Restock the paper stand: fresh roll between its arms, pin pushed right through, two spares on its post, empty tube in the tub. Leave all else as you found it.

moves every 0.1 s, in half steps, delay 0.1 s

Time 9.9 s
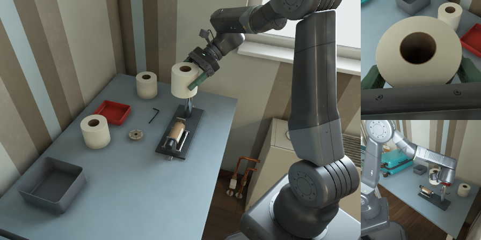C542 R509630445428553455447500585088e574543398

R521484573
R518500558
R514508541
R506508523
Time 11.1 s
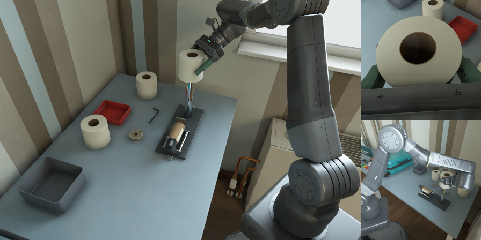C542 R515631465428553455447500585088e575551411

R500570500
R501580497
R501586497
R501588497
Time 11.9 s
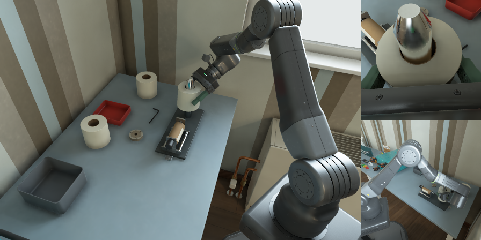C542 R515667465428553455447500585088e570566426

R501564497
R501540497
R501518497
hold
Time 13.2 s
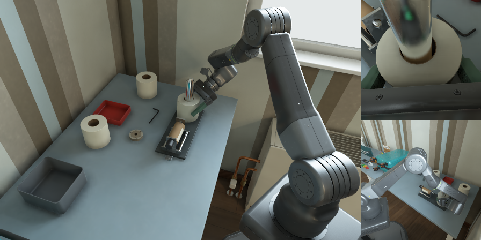C542 R515680465428553455447500585088e568575432

hold
hold
R502496499
R509492503
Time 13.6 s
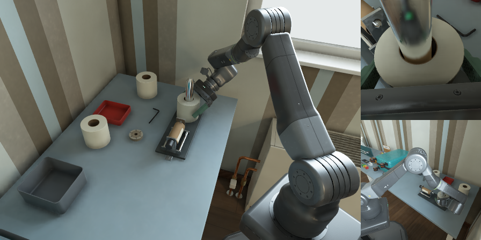C542 R515680465428553455447500585109e568575432

R518484509
R531468517
R538454520502498499500
R535446515505496497500
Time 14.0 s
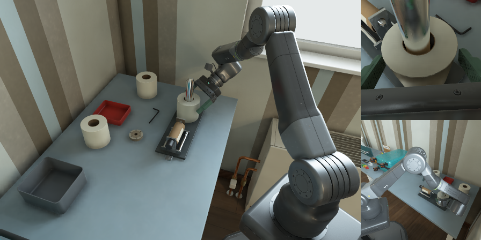C542 R520675468428553455447500585109e571574432

R519440504510494493500
R499436488514488488500
R483436475519484485500
R474442465522482483500
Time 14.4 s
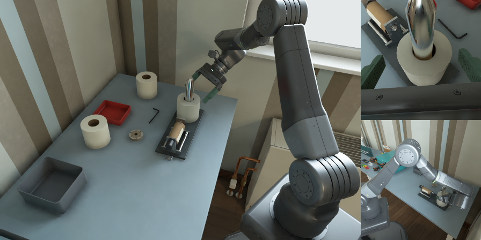C542 R523662468435561455441497581109e573565426

R474448458524482481500
R475460452524482481500
R473470446522482483500
R472480441522480483500
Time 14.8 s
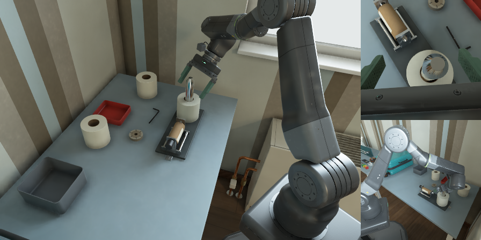C542 R517652459450577460430492571109e568553411

R474492438524480481500
R476502432524482481500
R475510425524482481500
R476516422524482481500
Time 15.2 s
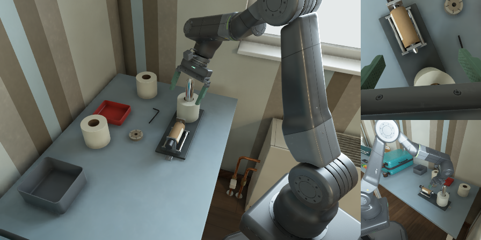C542 R511651445467589469420491559109e563545396

R477518424522482483500
R477520424522482483500
R477520424524482481500
R475518425524482481500
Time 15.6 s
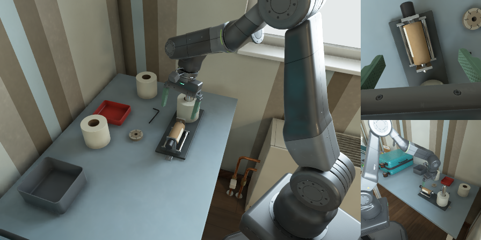C542 R506655428484597482411494545109e559540382

R477518426522482483500
R478522433520482484500
R483528444517486489500
R492538467508492494500
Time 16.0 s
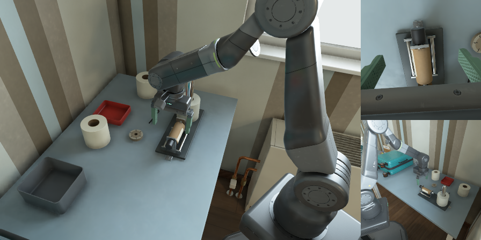C542 R500660412498600497405499532109e554538370

R499536488503498498500
R502518499
hold
R502498499
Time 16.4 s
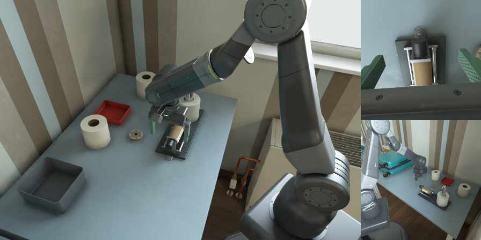C542 R500666410500600500405500530109e549540369

hold
R502502499500500500460
R504506499500500500460
R504516499500500500460
R503530498
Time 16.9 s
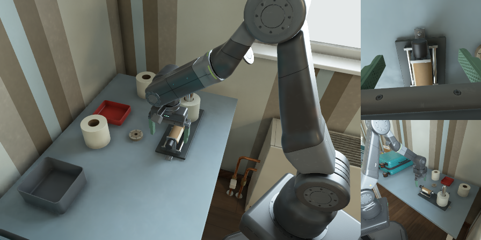C542 R500667409500600500405500530109e548541369

R503540498500500500463
R503542498
R502536499
R502524499
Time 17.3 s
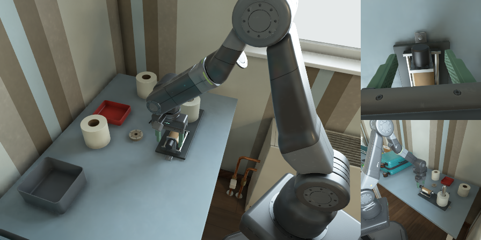C542 R500675409500600500405500530069e543544371

R503514498
hold
hold
hold
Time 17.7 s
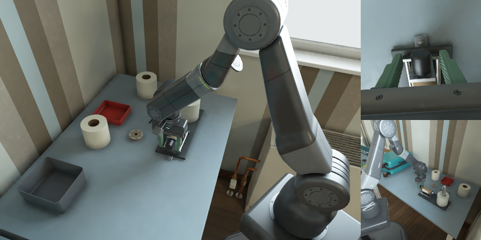C542 R500679409500600500405500530054e541546372

hold
hold
R503498501500500500460
hold
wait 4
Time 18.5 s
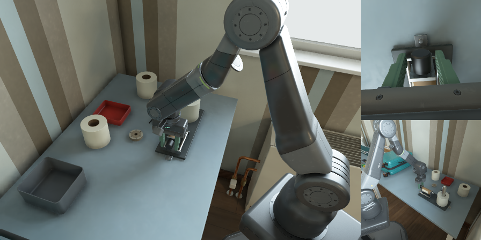C542 R500679409500600500405500530031e541546372

R502500499
hold
R501500497
R500500493
R497500485
R494500473
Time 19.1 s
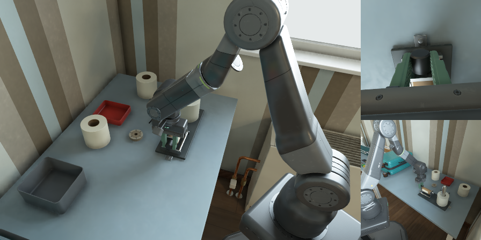C542 R500679409500600500405500530026e541546372

R490498456
R486498444
R482498437
R481500433
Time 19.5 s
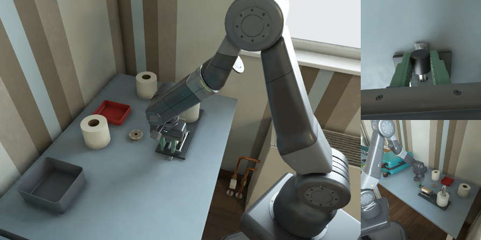C542 R499679404501600502405500530026e541545369

R481500433
R480500431
R479500430
R478500428
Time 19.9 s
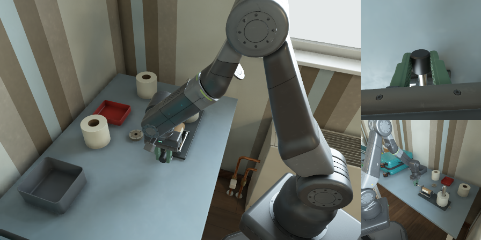C542 R495679393501600502405500530026e539544362

R479498430
R480498431
R482498437
R486498451
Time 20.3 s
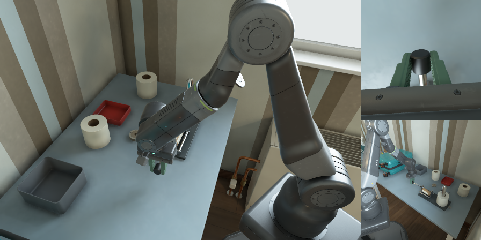C542 R491679381501600502405500530026e538544355

R492498474
R498500494498500501500
hold
R501498502
